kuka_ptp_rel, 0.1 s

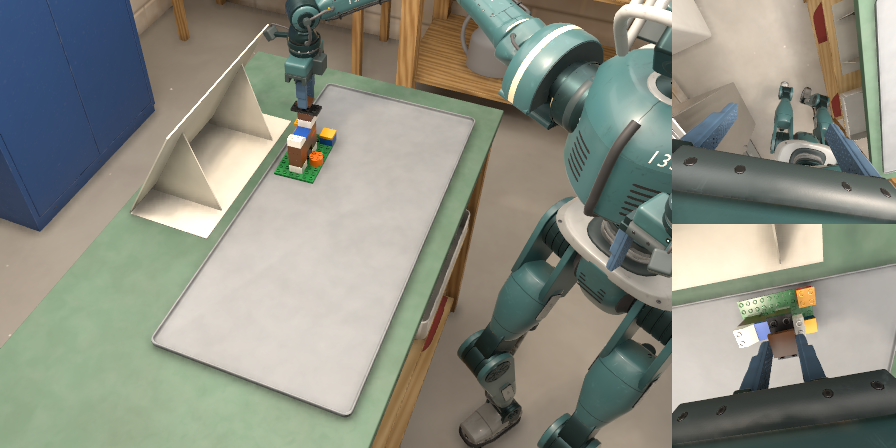R joints 43 106 -59 84 -77 76 33, 281 -652 167, 0 0 -100, -80 -60 0, 31. L joints -19 133 56 121 -41 90 -120, 296 192 404, 0 0 -100, 0 -100 0, 110. Torso joints 452. Base. Camera 908 391 1089, -38 -56 -74, -83 56 0

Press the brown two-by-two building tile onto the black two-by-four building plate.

R: PTP_REL {A1 -0.26, A2 -0.55, A3 0.05, A4 -0.58, A5 -0.03, A6 0.30, A7 0.31}
R: GRIP(0.6)
